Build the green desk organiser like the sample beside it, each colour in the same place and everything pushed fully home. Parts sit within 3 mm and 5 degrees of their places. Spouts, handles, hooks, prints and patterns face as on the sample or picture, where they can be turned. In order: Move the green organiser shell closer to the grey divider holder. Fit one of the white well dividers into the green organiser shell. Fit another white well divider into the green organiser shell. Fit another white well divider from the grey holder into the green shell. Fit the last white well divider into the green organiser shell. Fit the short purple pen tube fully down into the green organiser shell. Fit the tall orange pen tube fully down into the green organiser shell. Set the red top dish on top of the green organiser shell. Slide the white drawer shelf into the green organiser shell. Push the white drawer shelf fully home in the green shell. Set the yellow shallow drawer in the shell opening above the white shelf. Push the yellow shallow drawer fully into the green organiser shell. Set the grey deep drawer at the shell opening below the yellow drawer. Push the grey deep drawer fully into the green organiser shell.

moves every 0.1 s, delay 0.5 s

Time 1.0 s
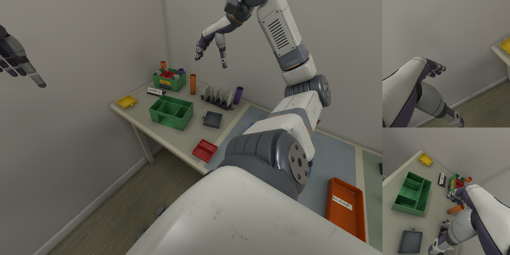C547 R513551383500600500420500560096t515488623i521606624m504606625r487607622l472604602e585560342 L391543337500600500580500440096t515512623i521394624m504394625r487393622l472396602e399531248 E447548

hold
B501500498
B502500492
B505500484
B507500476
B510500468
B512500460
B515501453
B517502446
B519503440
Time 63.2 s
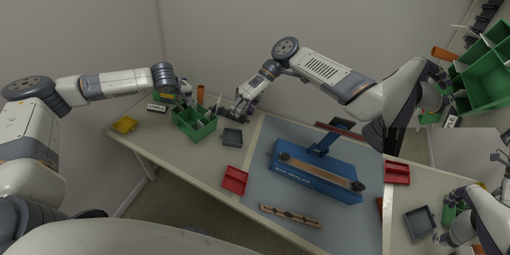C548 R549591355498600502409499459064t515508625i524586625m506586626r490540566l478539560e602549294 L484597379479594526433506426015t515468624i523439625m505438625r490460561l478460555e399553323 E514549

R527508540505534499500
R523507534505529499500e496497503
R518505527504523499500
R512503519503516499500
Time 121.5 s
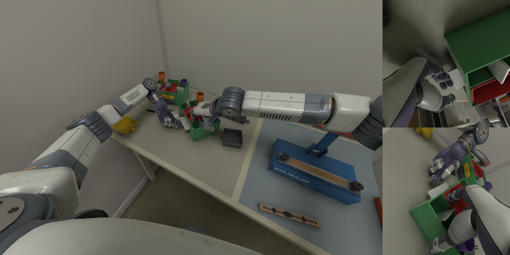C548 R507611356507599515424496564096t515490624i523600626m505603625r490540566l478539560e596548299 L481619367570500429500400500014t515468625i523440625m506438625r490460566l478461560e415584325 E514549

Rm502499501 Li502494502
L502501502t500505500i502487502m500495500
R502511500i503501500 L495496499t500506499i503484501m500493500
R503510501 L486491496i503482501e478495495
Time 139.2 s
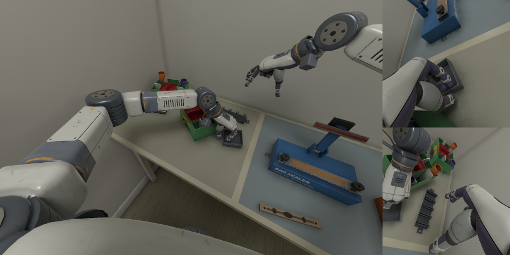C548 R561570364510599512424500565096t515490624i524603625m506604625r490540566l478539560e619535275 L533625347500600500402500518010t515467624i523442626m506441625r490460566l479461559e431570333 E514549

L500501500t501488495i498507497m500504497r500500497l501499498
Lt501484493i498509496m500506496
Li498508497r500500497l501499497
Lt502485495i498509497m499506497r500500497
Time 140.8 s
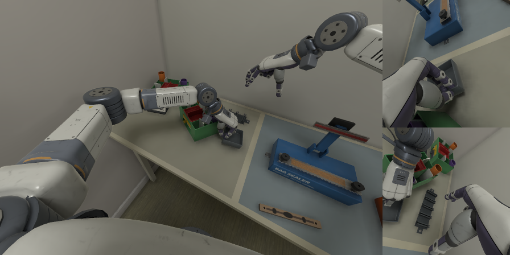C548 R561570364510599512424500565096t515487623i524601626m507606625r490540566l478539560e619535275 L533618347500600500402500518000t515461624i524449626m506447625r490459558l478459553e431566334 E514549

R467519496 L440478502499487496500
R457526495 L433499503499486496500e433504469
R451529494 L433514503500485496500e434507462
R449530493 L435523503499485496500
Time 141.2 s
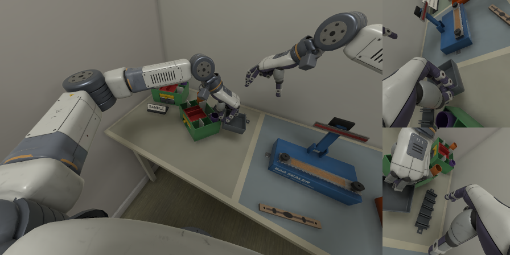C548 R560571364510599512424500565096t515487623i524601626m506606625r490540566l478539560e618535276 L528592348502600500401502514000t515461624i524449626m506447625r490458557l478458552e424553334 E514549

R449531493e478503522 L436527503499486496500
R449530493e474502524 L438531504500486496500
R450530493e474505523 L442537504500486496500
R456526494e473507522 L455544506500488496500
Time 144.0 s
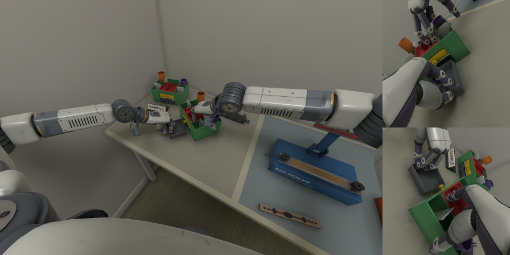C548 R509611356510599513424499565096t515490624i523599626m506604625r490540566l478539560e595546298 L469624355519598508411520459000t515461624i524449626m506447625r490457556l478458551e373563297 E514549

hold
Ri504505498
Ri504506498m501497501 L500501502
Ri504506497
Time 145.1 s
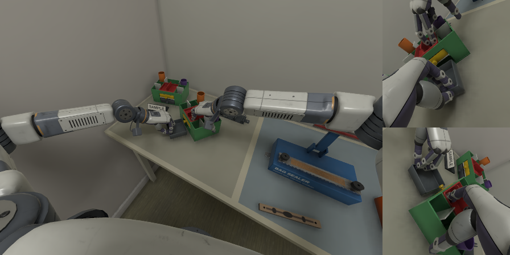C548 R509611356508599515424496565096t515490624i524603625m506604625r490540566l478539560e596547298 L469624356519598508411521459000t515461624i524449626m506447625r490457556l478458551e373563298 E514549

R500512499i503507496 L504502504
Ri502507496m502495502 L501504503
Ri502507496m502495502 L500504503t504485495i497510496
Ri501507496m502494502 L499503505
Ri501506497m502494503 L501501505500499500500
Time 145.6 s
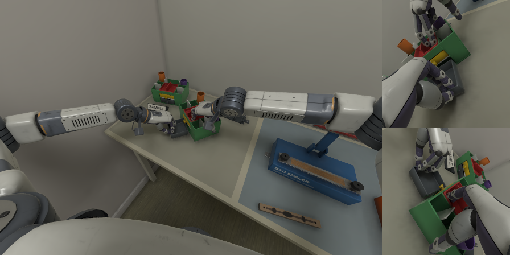C548 R509611356507599515424496565096t515490624i524604625m506605624r490540566l478539560e596547298 L471624357519598508411520459000t515461624i524449626m506447625r490457556l478458551e373563299 E514549

Ri500505497 L503501503500497500500
Ri500504497 L507501501500496500500
Ri499501499 L509501501500496500500
Ri499496501m503494502 L508500501500497500500
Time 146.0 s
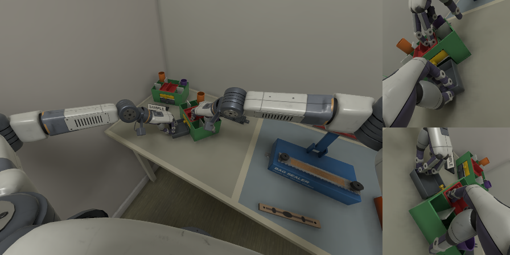C548 R509612356507598516424495565096t515490624i525607624m506604624r490540566l478539560e596547298 L471625357519598508411521459000t516461624i524449626m506447625r490457556l478458551e375563301 E514549

Ri499496502 L505500502500498500500
Ri499497501
hold
Ri499497501m504495502
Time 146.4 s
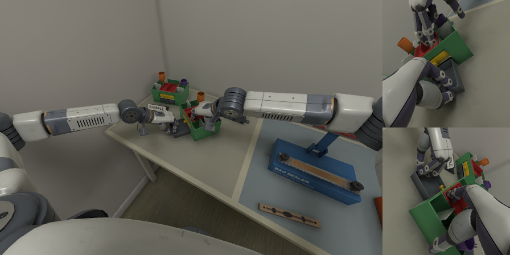C548 R509612357507598516424495565096t515490624i525608623m505604625r490540566l478539560e597547298 L473625358518598509413520455000t516462624i524450625m506447625r490457556l478458551e375564302 E514549

R502511499 L500501502t501492497i499505498m500503498
R502510500 L499501502t500501500i500501500m500501500
R502509500i500497501 L498498502t500502500i500498500m500498500
Ri500497501 L498494501t500504500i500495500m500496500
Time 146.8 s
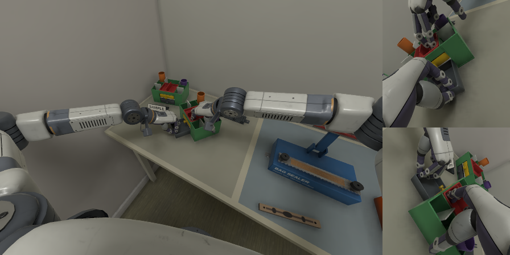C548 R509612357507598516424495565096t515490624i524605625m505603625r490540566l478539560e597547298 L475625358518598510414520453000t516462624i524449625m506447625r490457556l478458551e376564303 E514549

L498490500t500506500i499490500m500492500r500501502l500501501
L498489500i500489499r500503503l501502505
L498492501t500502500i500493500r500502506l501501504
Li500498500r500501504l501502504
Lr500500503l500501504
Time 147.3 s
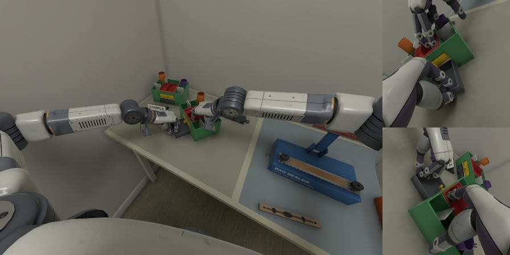C548 R509611357507599516424495565096t515490624i524604625m507604625r490540566l478539560e596547298 L474625358518598510414520453001t515464624i524449626m506446625r490457556l478458551e376564302 E514549

Rm501495501 Lr500500502l500501504
Lr500500502
L499501501499498498500t500495500i500505500m501505500r500500504l501500502
R502510499 L498501501498493496500
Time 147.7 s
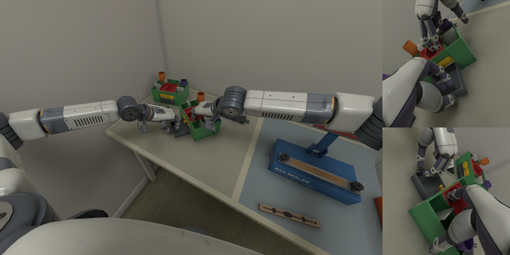C548 R509611357508599515424496565096t515490624i524603625m507603626r490540566l478539560e596547298 L474621357518598510414521453016t515469624i524438625m506439625r490460559l478460554e375563301 E514549

L495502499496486492500t500495500i500506500m500505500
L494503497493479487500t500495500i500506500m500506500
L493504496492475485500t500496500i500506500m500505500
Ri500498500m501495502 L493503495492473484500t500496500m500505500
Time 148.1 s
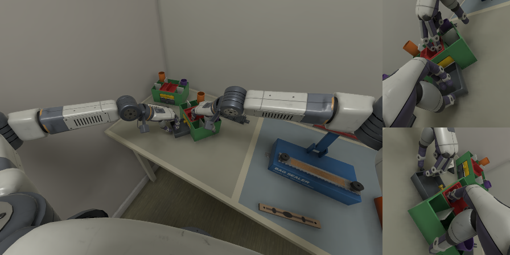C548 R509611357508599515424496565096t515490624i524603625m507603625r490540566l478539560e596547298 L474620357518598510414521453015t515468624i524439625m506438625r490460563l478461558e375562301 E514549

L494503495492473484500m500501500
L494504494491472483500t500495498i499504498m500503498r500500499l500500499
L493504495491471482500t501489496i498506498m499506497r500500497l500500498
L493504495491469482500t501484494i498508497m499508496l501500497
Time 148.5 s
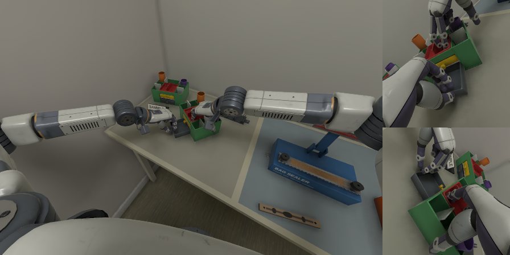C548 R509611357507599515424496564096t515490624i524603625m507603625r490540566l478539560e596547298 L472621357527596509427526437003t515463624i524445626m506444626r490460566l479461560e372563297 E514549

L493504494491468481500t501491497i499505498m499505498r500500497l501499497e499512492
Rm500495502 L496506495492473484500t500498499i500502499m500501500r500500497e502513497
L499510498494480487500r500500497l500500498
Rm500495501 L503513500496488492500t500497499r500499498l500500498
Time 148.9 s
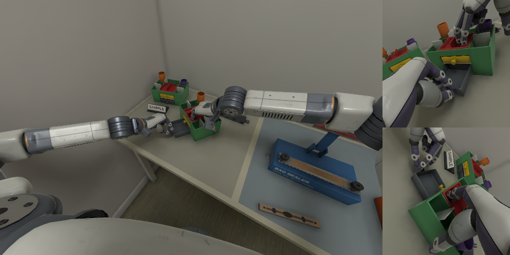C548 R509611357507599515424496564096t515490624i524603625m507603625r490540566l478539560e596547298 L470622354545589512463530412000t515459624i524449626m507448625r490460566l479461559e368568289 E514549

Ri500499501 L505515502498494497500l500499499
R501511499 L509511505
R500512498 L514505507
L519501509
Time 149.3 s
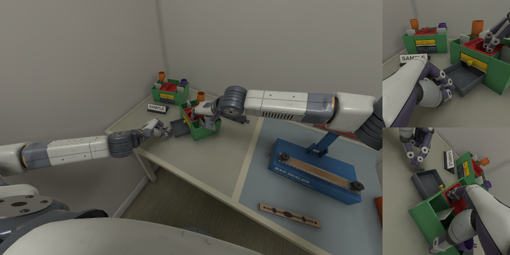C548 R509611357507599515424496564096t515490624i524603625m507604625r490540566l478539560e597547298 L468622352559577524511522403000t515457624i524450625m506450625r490460562l479460556e368573285 E514549

L522501510
Rm502495502 L523501511
L524501511
Ri502500500 L525501511
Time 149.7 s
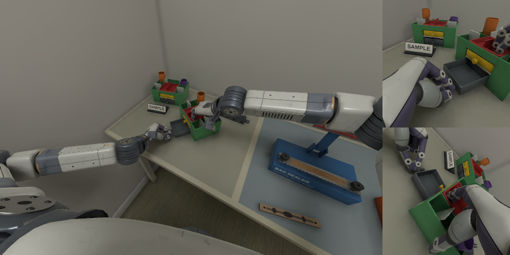C548 R509611357508599515424496564096t515490624i523603625m506603625r490540566l478539560e596547298 L470627352561574529523518404000t515458624i524450625m506450625r490459560l479460554e371580286 E514549

Rm503495502 L526501510
L523501509
Rm503496501 L520501508t500497499e516508513
Ri502501499 L513501506
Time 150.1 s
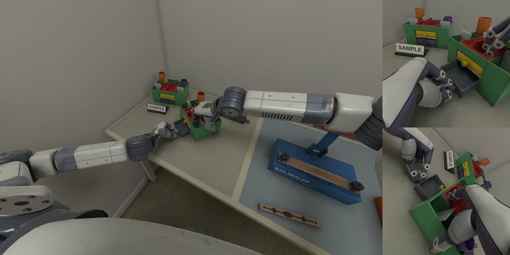C548 R509611357507598516424496565096t515490624i523602625m505603625r490540566l478539560e596547298 L478627356561574529523518404000t515459624i524451625m506450625r490459560l479459555e377587291 E514549

Ri502502499
Li501498501
hold
Ri502504498m503497501 L503500501
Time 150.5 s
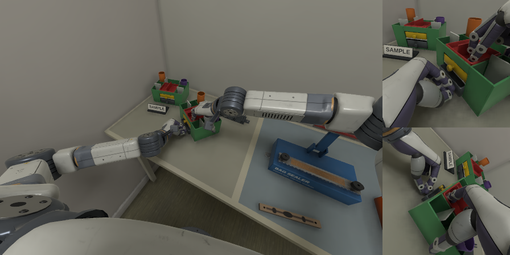C548 R509611357507598516424495565096t515490624i523602626m506603625r490540566l478539560e597547298 L487627359561574529523518404000t515459624i523451625m506450625r490459560l479459555e385594296 E514549

R501503499i503504498m503498501 L499497500
R502491501i503505498 L494491499
R503477503 L488481496
R505465504i500504499m499501500 L485470491
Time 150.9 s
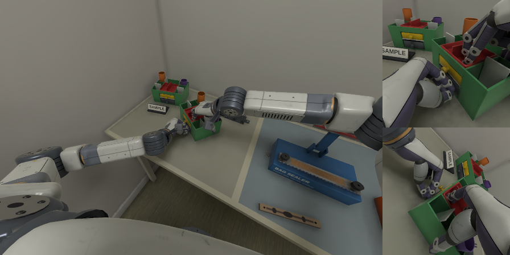C548 R509611357508598516424495565096t515490624i523601626m506602625r490540566l478539560e597547298 L490627360560574529523518404000t514460624i523453624m506450625r490459560l479459555e387595298 E514549

R510457500i499502499m498503499e507475492 L487460486
R514454496i498502499e510474489 L493454482
R516458494e512478487 L500457481i499501500
R515465493e512483487 L505464482i499502499
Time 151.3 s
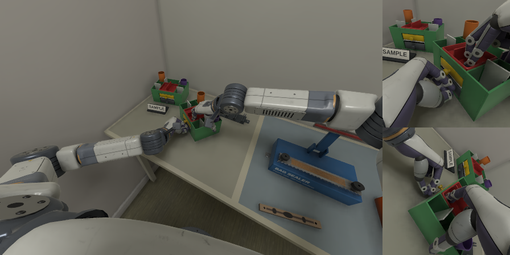C548 R509609356509599513424498565096t515490624i525601626m508601626r490540566l478539560e596546297 L488625359561574528523518404000t515459624i524450625m506450625r490459560l479459555e385593297 E514549

R512475495i500503499 L507475487i499502499
R508483496 L506484492
R504493498 L503492496
hold
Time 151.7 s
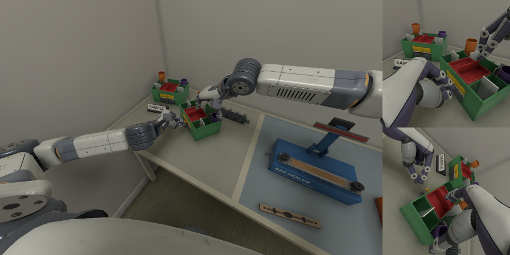C548 R514591356510599513424499565096t515490624i524600626m507603625r490540566l478539560e599537295 L484608353561574529523518404000t515459624i524450625m506450625r490459560l479459555e380585297 E514549

R500500500
L500500500
Rt500497499i500506498m500503500
Lt499507501i501492502m501491502r500500501l500501501
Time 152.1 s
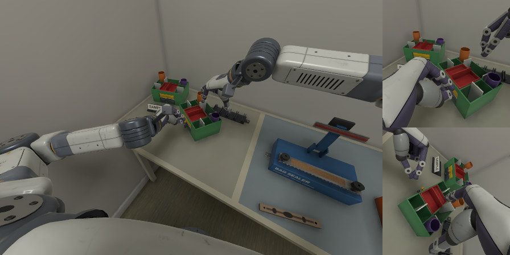C548 R519581354510599513424500565096t515490624i523600626m507603625r490540566l478539560e603531290 L486598348561574529523518404000t515459624i524450625m506450625r490459560l479459555e381583300 E514549

Lt499531503i504470504m501467504r500500502l501501502
Lt499547500i503453501m502449501r500502503l500501504
Lt500546497i499455497m499459499r500502503l500501504
Li497470495m499472496r500501503
hold
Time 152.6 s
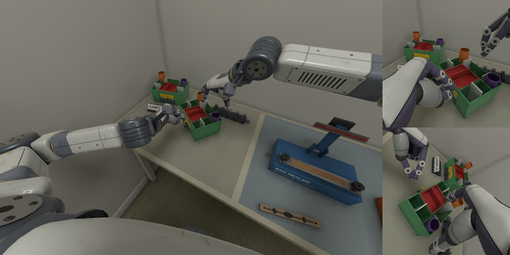C548 R519581354510599512424500565096t515489623i523601626m507605625r490540566l478539560e603531290 L486597348561574529523518404000t515459624i524450625m506450625r490459560l479459555e381583300 E514549

Rt501500500 Lt501504499
Lr500499501
hold
hold
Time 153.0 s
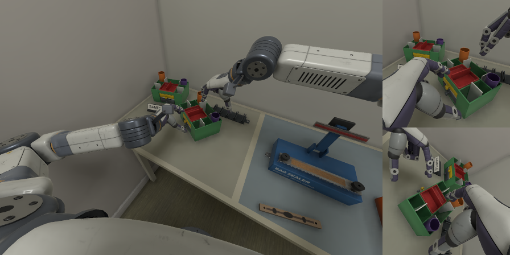C548 R519581354510599512424500565096t514487623i523603625m507606625r490540566l478539560e603531290 L486597348561574529523518404088t514505625i526402626m507402627r490461564l479461559e381583300 E514549

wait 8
L501499499
hold
hold
hold
hold
Rt500503501i501499500m500497500
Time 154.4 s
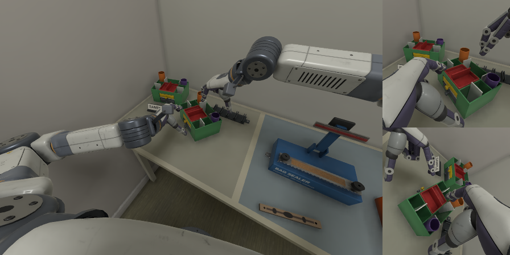C548 R519581354510599512424500565096t515488623i523604625m507606625r490540566l478539560e603531290 L486597348561574529523518404096t515512623i524394624m506394625r490460566l479461559e381583300 E514549

hold
hold
Ri500503499
hold
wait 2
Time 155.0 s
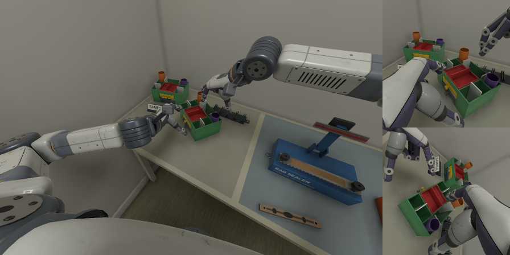C548 R519581354510599512424500565096t515489623i523602626m507605625r490540566l478539560e603531290 L486597348561574529523518404096t515512623i524394624m506394625r490460566l479461559e381583300 E514549

hold
hold
hold
hold
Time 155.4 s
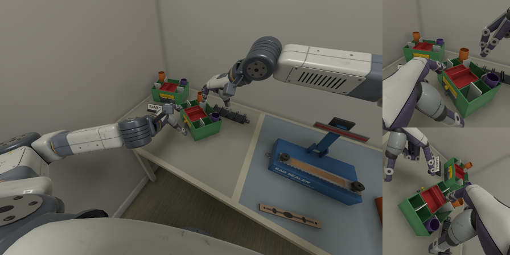C548 R519581354510599512424500565096t515490624i523600626m507603625r490540566l478539560e603531290 L486597348561574529523518404096t515512623i524394624m506394625r490460566l479461559e381583300 E514549

hold
hold
hold
hold
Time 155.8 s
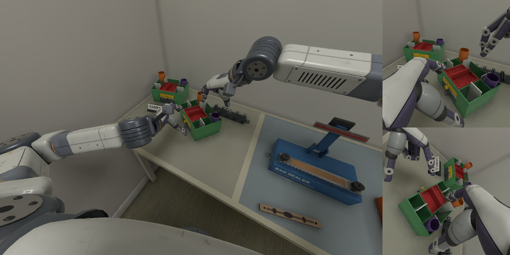C548 R519581354510599512424500565096t515490624i523600626m507603625r490540566l478539560e603531290 L486597348561574529523518404096t515512623i524394624m506394625r490460566l479461559e381583300 E514549

done
